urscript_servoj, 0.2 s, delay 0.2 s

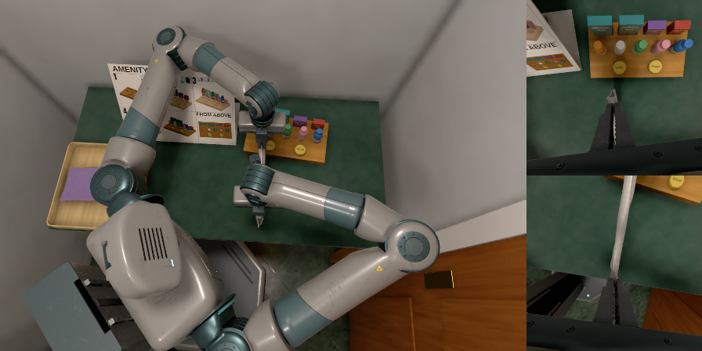R joints 106 14 -86 135 -73 85 73, 335 -4 199, -1 0 -100, 75 -67 0, 5. L joints 94 39 -78 123 -79 100 134, 482 160 199, -1 0 -100, 75 -66 -1, 5. Torso joints 626. Base. Camera 192 -191 1161, 22 26 -94, 77 -64 0
servoj([1.8498, 0.2372, -1.4937, 2.3486, -1.2743, 1.4827, 1.2676]) # right
rq_move(246) # right
servoj([1.6427, 0.6850, -1.3593, 2.1542, -1.3779, 1.7539, 2.3426]) # left
rq_move(245) # left
set_torso([0.626])
set_base([0.000, 0.000, 0.0000])

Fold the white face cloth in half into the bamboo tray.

servoj([1.8505, 0.2370, -1.4934, 2.3496, -1.2730, 1.4831, 1.2679]) # right
servoj([1.6435, 0.6848, -1.3593, 2.1553, -1.3785, 1.7545, 2.3446]) # left
rq_move(246) # left
set_base([-0.007, -0.017, 0.1476])
